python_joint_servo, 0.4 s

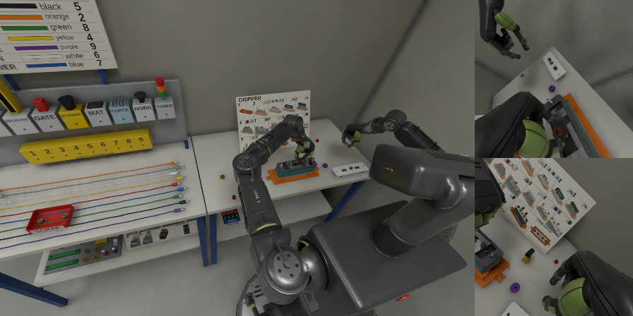R joints 61 72 -43 108 74 -78 22, 488 -366 181, -1 -1 -100, 99 15 -1, 9, tips 15 29 125, 15 64 125, 6 43 74, -10 40 66, -21 39 60. L joints 87 -2 -82 59 101 -67 -34, 504 -146 117, 0 8 -100, 2 100 8, 7, tips 15 -31 125, 15 -62 126, 6 -44 67, -10 -42 60, -22 -41 54. Torso joints 354. Base. Camera -48 382 815, 64 -25 -72, -29 -95 7
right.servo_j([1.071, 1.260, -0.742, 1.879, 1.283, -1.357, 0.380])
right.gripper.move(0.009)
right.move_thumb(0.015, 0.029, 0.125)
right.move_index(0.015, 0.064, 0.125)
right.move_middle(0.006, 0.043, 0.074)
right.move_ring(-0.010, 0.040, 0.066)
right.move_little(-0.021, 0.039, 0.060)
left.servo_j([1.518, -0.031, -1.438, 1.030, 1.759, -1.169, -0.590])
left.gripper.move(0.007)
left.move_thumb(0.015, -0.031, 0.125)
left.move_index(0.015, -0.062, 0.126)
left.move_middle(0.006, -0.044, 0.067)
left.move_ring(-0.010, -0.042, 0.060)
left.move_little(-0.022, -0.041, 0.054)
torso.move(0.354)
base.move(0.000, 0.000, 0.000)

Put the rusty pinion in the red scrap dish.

right.servo_j([1.076, 1.258, -0.741, 1.878, 1.285, -1.362, 0.379])
right.move_thumb(0.014, 0.029, 0.125)
right.move_little(-0.022, 0.039, 0.059)
left.servo_j([1.531, -0.031, -1.441, 1.027, 1.772, -1.173, -0.590])
left.gripper.move(0.000)
left.move_thumb(0.015, -0.038, 0.123)
left.move_index(0.016, -0.056, 0.124)
left.move_middle(0.006, -0.043, 0.068)
left.move_little(-0.022, -0.041, 0.055)
torso.move(0.352)
